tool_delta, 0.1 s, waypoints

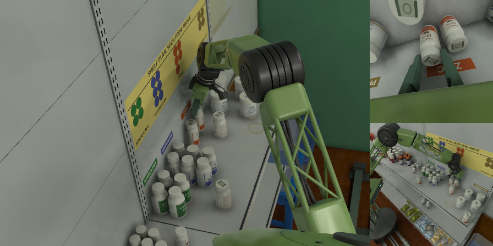R -81 1039 1401, -32 94 12, -35 0 -94, 38. Base. Camera 1145, -7 61 79, 99 11 0

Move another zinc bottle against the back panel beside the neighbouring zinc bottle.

R506501514500500500492 B500500500
